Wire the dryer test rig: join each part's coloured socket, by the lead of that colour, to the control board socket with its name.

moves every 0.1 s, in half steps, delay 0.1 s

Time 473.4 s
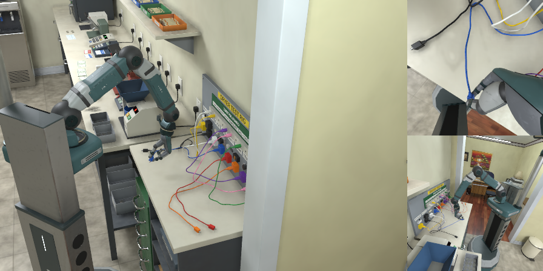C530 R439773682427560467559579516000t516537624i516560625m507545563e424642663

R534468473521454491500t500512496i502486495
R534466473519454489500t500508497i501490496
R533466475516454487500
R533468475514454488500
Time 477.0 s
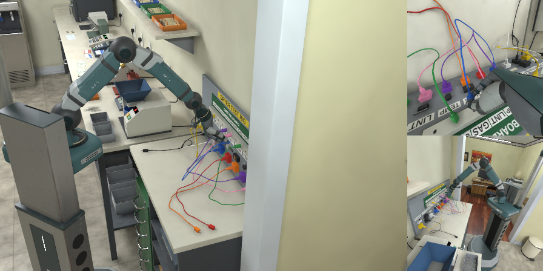C530 R522735656581550470479573565002t516536624i516560625m507546562e424627637

R522500511
R520500509
R515500506
R511500504t500512496i501488496
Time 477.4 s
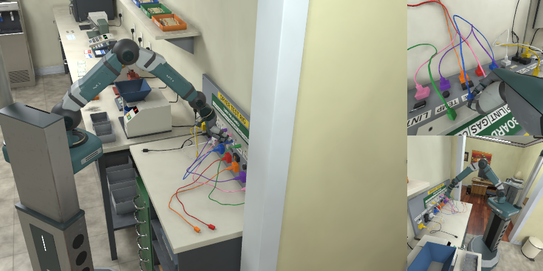C530 R526735658581550470478573565002t516536624i516560625m507545562e426630638

R511498504t500514495i502485495
R515498504500500500500t501517494i503483494m500500501
R515500504t502519493i504481492
R514498502498500500500t502522492i504478491
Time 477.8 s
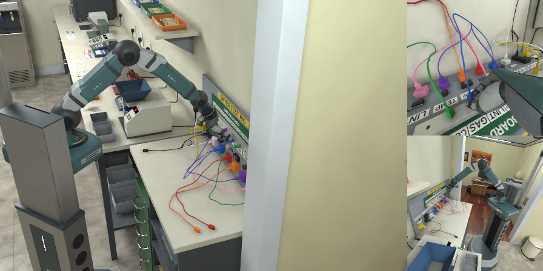C530 R527735658581551470478573564001t517536624i517560625m507545562e427631639

R516500500498498500500t501524490i503476489
hold
R510502500
R510502500500500500500
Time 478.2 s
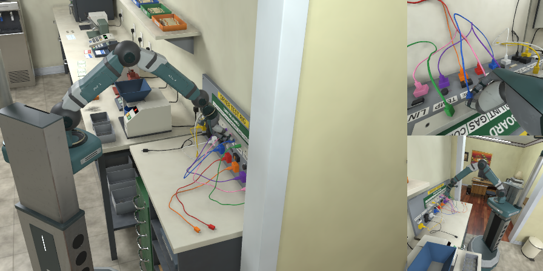C530 R528735658581551471477574564000t518537624i519559625m507545562e428631639

hold
Rt500526488i502474487
R514502502t500528487i502472486
R516500502498500500500
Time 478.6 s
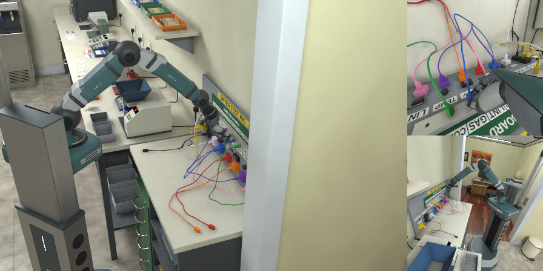C530 R528735659581551471476574563000t518537624i516559625m507545562e428631639

R523498503498498500500
R527498502498498500500
R529498504
R531500503498500500500
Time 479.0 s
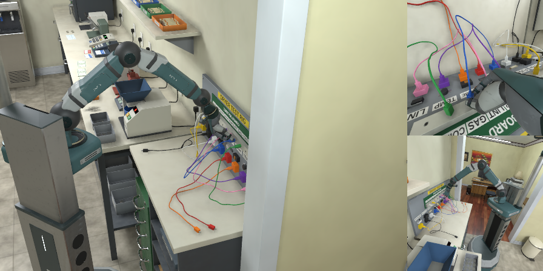C530 R528734659580552471474574562000t519538623i517560625m506544561e429632639

R531500503
R529502502500500498500
hold
hold
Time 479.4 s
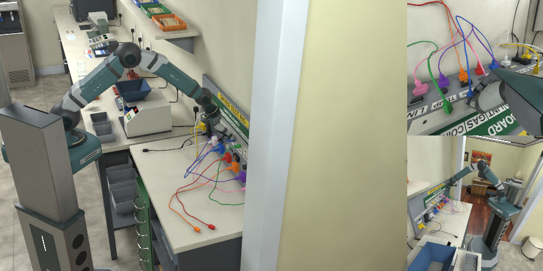C530 R529734659580553472473574561000t522539623i517560625m506544561e429633639

R518506497503504495500t498529486i505468484
R511508494505506493500
R511508492503504493500t498530485
R511508492i506468483
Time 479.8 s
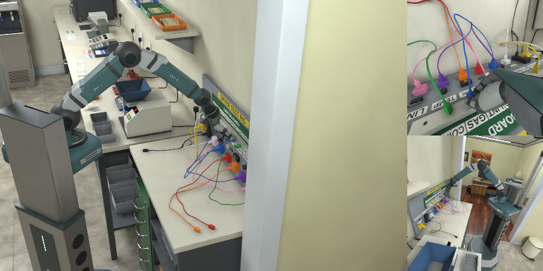C530 R529734659581552471476574563000t522539623i516560625m507544560e428632639

R515506492
R517506493
R521504495498500500500
R526504496496498501500
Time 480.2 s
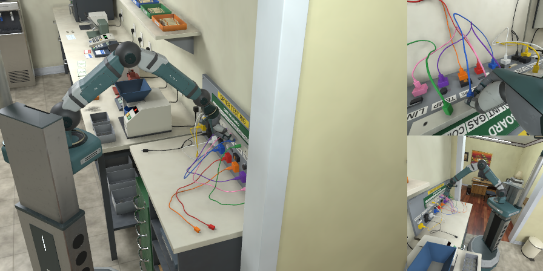C530 R529734659580552471475574563000t522539623i516560625m507544560e429632639

R530502496496498501500
R532502495498498500500
R532502495
R532502495
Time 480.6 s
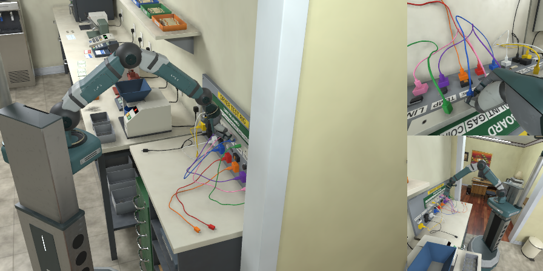C530 R529734660580553472472575560000t524540623i516560625m507544560e429633639

hold
hold
R521506493503504493500
R513506490505508491500
